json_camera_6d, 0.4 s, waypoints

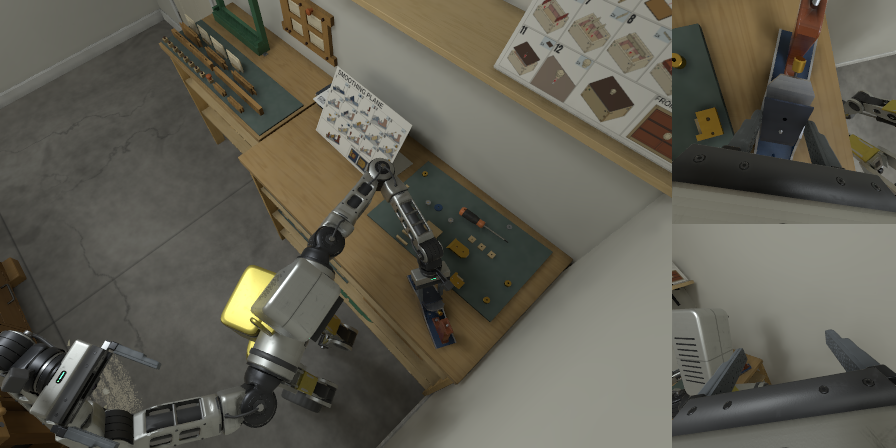R -321 280 601, 93 36 1, -31 82 -48, 110. L 312 231 1263, 17 73 66, -96 27 -6, 58. Base. Camera 1321, -7 -46 -88
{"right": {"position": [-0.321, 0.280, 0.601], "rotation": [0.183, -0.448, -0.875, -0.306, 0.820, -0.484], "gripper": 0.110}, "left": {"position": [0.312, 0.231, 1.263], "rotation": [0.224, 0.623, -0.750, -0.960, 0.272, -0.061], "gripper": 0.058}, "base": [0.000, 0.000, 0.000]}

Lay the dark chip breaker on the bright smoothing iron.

{"right": {"position": [-0.321, 0.280, 0.601], "rotation": [0.183, -0.449, -0.875, -0.306, 0.820, -0.484], "gripper": 0.110}, "left": {"position": [0.312, 0.235, 1.264], "rotation": [0.223, 0.623, -0.750, -0.960, 0.272, -0.060], "gripper": 0.048}, "base": [0.000, 0.000, -0.001]}
